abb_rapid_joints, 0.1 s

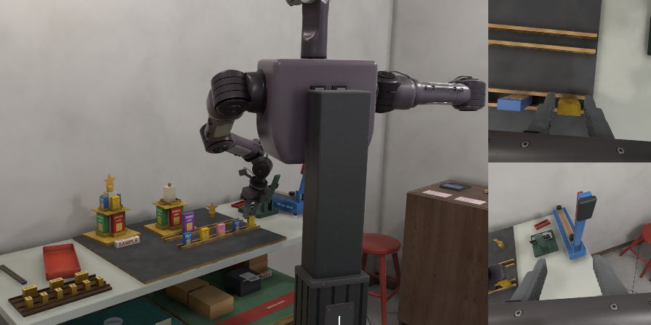R joints 109 95 -116 134 -33 -27 -77, 513 -288 373, 80 14 -58, 17 -98 0, 59. L joints 58 0 -79 45 -61 -45 -34, 582 13 68, 28 14 -95, 44 -90 -1, 36. Torso joints 871. Base. Camera -1244 564 653, 94 -27 -19, -27 -96 1
T_ROB_R: MoveAbsJ [108.8,94.5,-115.7,134.0,-32.5,-27.5,-77.1], vmax, fine, tool0;
T_ROB_R: g_MoveTo 59.4;
T_ROB_L: MoveAbsJ [58.3,0.0,-79.4,44.7,-61.2,-44.7,-33.7], vmax, fine, tool0;
T_ROB_L: g_MoveTo 36.5;
Set_torso [870.9];
Set_base [0.0,0.0,0.0];

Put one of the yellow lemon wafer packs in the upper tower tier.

T_ROB_L: MoveAbsJ [58.0,-0.4,-79.9,43.5,-59.8,-44.1,-34.7], vmax, fine, tool0;
T_ROB_L: g_MoveTo 35.2;
